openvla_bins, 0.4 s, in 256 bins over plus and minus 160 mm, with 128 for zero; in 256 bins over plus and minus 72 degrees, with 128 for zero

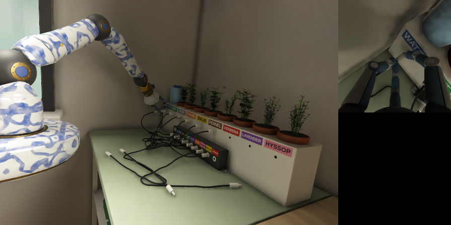R -63 -15 1179, 33 62 71, 79 23 -57, 18, tips 0 -5 147, 31 18 147, -8 8 147. Base. Camera 321, 8 -98 -17

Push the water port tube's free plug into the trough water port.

133 127 129 131 133 123 5 128 128 128 128 128 128 128 128 128 128 128 128
